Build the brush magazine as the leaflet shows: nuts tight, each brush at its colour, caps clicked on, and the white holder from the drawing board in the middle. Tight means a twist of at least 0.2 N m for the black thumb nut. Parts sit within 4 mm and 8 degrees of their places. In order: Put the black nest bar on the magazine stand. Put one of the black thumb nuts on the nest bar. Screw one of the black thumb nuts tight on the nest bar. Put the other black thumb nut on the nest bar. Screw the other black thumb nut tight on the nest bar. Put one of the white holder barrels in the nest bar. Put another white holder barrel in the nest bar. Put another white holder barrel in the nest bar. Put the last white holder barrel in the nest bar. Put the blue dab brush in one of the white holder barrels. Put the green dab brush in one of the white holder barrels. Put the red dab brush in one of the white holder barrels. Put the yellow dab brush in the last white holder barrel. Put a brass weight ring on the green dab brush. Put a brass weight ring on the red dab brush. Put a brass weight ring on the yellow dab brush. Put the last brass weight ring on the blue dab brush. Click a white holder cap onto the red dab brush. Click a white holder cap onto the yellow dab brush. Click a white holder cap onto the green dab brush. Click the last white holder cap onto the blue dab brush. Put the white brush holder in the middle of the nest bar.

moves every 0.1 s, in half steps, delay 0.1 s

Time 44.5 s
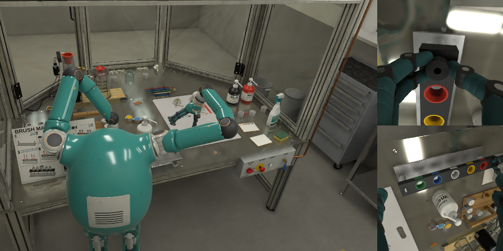C535 R522746600459591498415461465126t500425646i512574647m488574647e568698530 L428801593500600500476499597015t500515645i512484646m488483646e384683586

L504498499500610500500i500516494m500517494
L504498499500610500500t500480491m500516494
L502498499500610500500i500515494
L502498499499610498500t500481491m500515494e476520510
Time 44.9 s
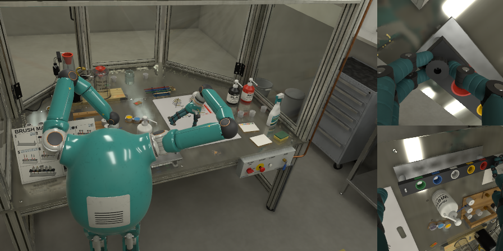C535 R522746600459591498415461465126t500425646i512574647m488574647e568698530 L429801593500600501555500583015t500515645i512484646m488483646e377689590

L501498497499612498500t500482492i500514495
L501498497500612500500m500514495
L501498497500610500500i500513495
L501498497500610500500e485516507
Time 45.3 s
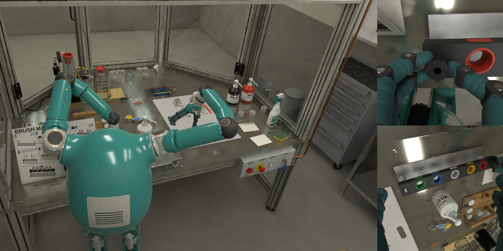C535 R522746600459591498415461465126t500425646i512574647m488574647e568698530 L429801593500600500597500525015t500516645i512484646m488483646e374693592

L499498498500610500500t500483492
L499498498499610498500t500483493m500513495e485514505
L499498498499610498500
L499498498500610500500i500512495
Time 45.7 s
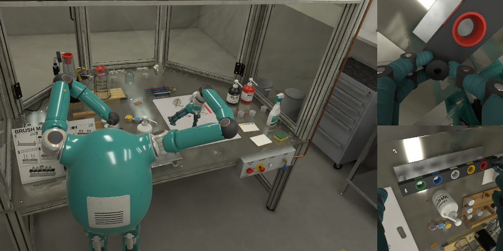C535 R522746600459591498415461465126t500425646i512574647m488574647e568698530 L429801592500600500578500437015t500516645i512484646m488483646e369697594

L497498499500610500500e489514504
L498498501500612500500
L498498501500612500500t500484493i500512496
L498498501499610498500i500511496m500512496e490510501
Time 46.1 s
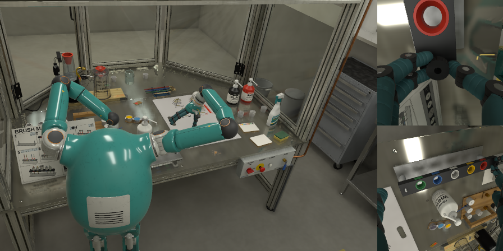C535 R522746600459591498415461465126t500425646i512574647m488574647e568698530 L429801592500600500506500400015t500516645i512484646m488483646e367701595

L498498501499610498500
L498498501500610500500t500485493m500511496
L499498503500610500500e492512502
L499498503500612500500
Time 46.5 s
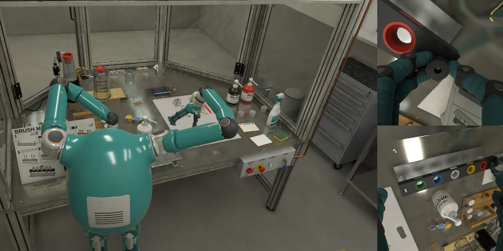C535 R522746600459591498415461465126t500425646i512574647m488574647e568698530 L428801592500600500430500428015t500516645i512483646m488483646e365703596

L499498503500612500500e494508502
L501498502500586500500t500492497i500506498m500506498
L501498502500542500500t500501500i500501500m500501500
Lt500501500i500498500m500498500
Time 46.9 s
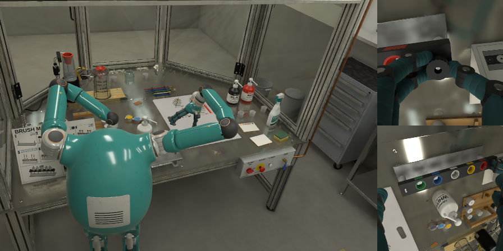C535 R522746600459591498415461465126t500425646i512574647m488574647e568698530 L428801592500600500402500480017t500517645i512483647m488483646e364705596

Lt500502500i500497500m500497500
L500500500t500503500i500496500m500496500
Lt500506500i500494500m500494500
Lm500496500
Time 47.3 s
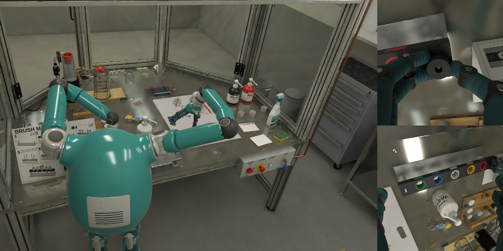C535 R522746600459591498415461465126t500425646i512574647m488574647e568698530 L428801592500600500402500481025t500521646i512479647m488479647e364705596

Li500498500
hold
L499500498
hold
L499500498
hold
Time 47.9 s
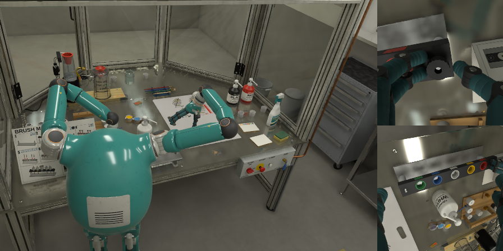C535 R522746600459591498415461465126t500425646i512574647m488574647e568698530 L428801592500600500402500480031t500525646i512477647m488477647e364705596

hold
L500500500500454500500
L500500500500408500500e506490498
L501500497500392500500
L503500497500390500500
